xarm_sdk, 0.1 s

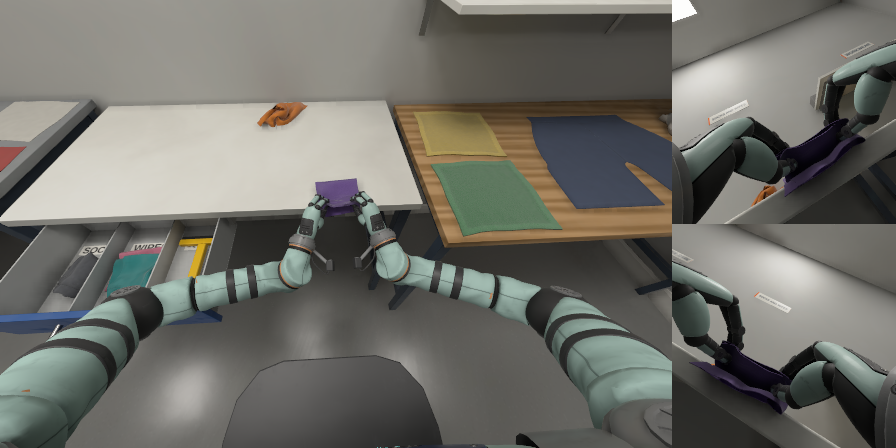R 557 -78 841, 83 41 -38, 41 1 91, 0, tips 13 34 103, 17 46 104, 4 45 104. L 553 0 840, 84 -41 -37, -40 0 -92, 0, tips 14 -36 103, 17 -48 105, 4 -45 104. Base. Head -3 45. Camera 165 -5 1310, 57 -4 -82, -5 -100 1
right.set_servo_cartesian([557.1, -78.0, 841.2, 112.4, -9.2, 112.4])
right.set_gripper_position(0)
right.move_thumb(13.1, 34.5, 103.2)
right.move_index(16.7, 46.3, 104.3)
right.move_middle(3.5, 45.4, 103.8)
left.set_servo_cartesian([553.5, 0.1, 840.1, -111.8, -9.6, -112.1])
left.set_gripper_position(0)
left.move_thumb(13.8, -36.3, 102.7)
left.move_index(17.4, -47.7, 105.4)
left.move_middle(3.8, -45.0, 104.1)
base.move(0.0, 0.0, 0.0)
head.move(-3.0, 45.1)

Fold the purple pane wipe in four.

right.set_servo_cartesian([557.2, -79.2, 841.5, 112.4, -9.2, 112.3])
right.move_thumb(14.1, 45.5, 98.2)
right.move_index(16.7, 38.3, 101.3)
right.move_middle(3.5, 43.4, 102.8)
left.set_servo_cartesian([553.6, 1.3, 840.2, -111.8, -9.6, -112.0])
left.move_thumb(12.8, -32.3, 103.7)
left.move_index(17.4, -47.7, 104.4)
left.move_middle(3.8, -48.0, 105.1)
base.move(-0.1, 0.0, 0.0)
